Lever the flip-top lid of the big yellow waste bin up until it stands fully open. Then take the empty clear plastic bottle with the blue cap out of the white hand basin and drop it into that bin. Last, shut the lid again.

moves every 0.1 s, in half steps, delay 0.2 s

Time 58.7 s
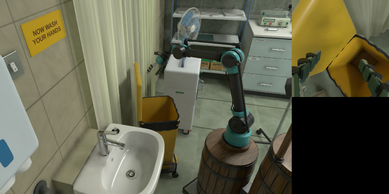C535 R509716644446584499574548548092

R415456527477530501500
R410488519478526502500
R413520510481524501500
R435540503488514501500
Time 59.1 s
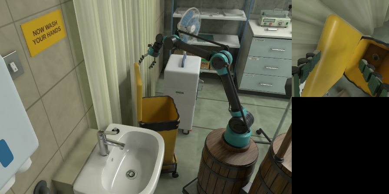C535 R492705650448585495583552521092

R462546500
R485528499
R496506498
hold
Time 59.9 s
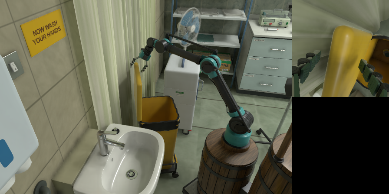C535 R479714651447585493584553510092

R505496498
hold
R503496499
hold
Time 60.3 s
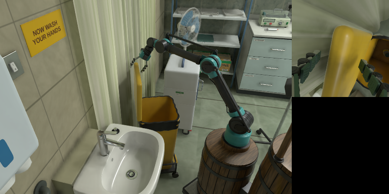C535 R480714651447585494584553510092

R505496498500502500478
R522494501
R541490504501500503500
R561492506500498504500
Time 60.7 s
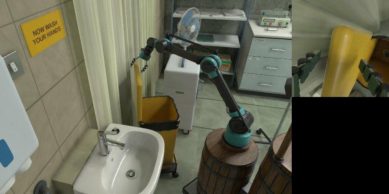C535 R480714651447585494584553509092

R574498506499500506500
R587508508499500506500
R595518509500500504500
R599528510500500504500
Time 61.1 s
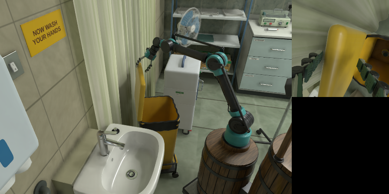C535 R494714653443582494582557509072

R599536510499500506500
R595544509499500506500
R591550508500500504500
R587556508498500504500
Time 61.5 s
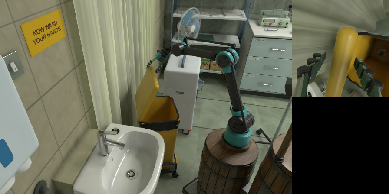C535 R515722655439579493578561509070

R582562508498498504530
R573572508
R562582507
R548590503
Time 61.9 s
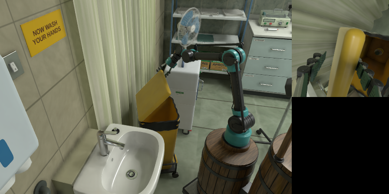C535 R534735657436576493576565509070

R539596503
R535598503
R535596503
R533596502
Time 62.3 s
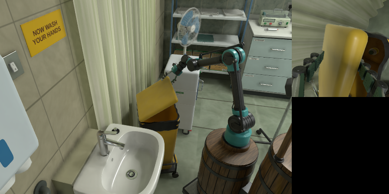C535 R544756659435576493576565509090

R529596502501500498500
R524584502
R520568502
R516550500
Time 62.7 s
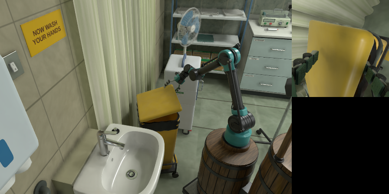C535 R551778659435576493575565509100

R512538499
R507528499
R507522499
R512518499
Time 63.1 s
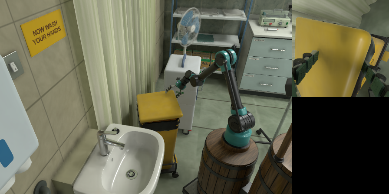C535 R554789660436576493576565509100

R518514501
R521504502
R520496502
R513494498
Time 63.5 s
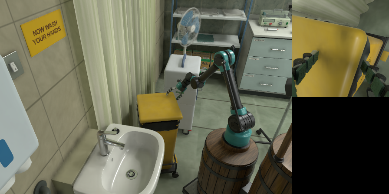C535 R557794660436576493576565509100

R505496498
hold
hold
hold
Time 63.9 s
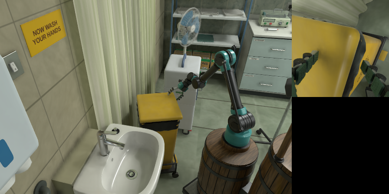C535 R559793660436577493576564509100

hold
R499498497
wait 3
R514470499500500500516
R530442503
R533420502
R527408501
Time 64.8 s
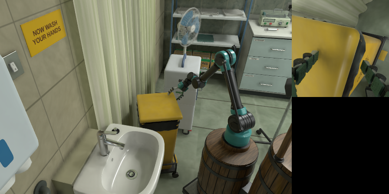C535 R561789660436577493576564509100

R518402501
R510402499
R502414496
R499432497
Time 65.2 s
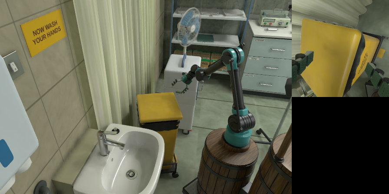C535 R566770661436577493576564509116

R498460499
R498484499
hold
hold
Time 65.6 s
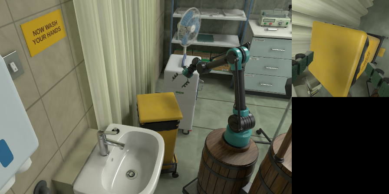C535 R567758661436577493576564509116

hold
hold
hold
hold
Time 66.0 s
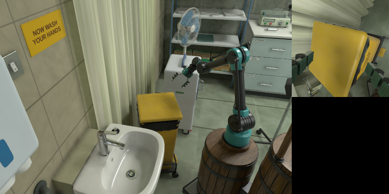C535 R567758661436577493576564509116

hold
hold
hold
hold
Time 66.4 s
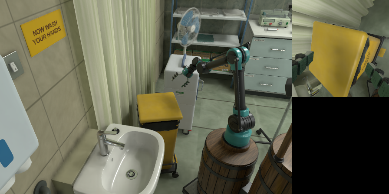C535 R567758661436577493576564509116

done
